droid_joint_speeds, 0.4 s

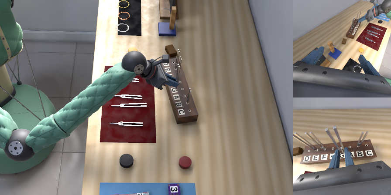R joints 64 -1 -58 88 -139 71 12, 829 348 102, 48 60 -65, 83 -55 10, 16. L joints 55 137 -60 136 -48 22 -39, 435 615 239, 81 -17 -57, -34 -92 -20, 110. Torso joints 472. Camera 1307 -467 1234, -36 48 -80, 76 65 5

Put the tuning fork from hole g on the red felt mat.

[0.22, 0.33, -0.31, 0.28, 0.21, -0.05, -1.04, 0.91, 0.00, 0.00, -0.01, 0.00, 0.00, 0.00, 0.00, 0.00, 0.000]
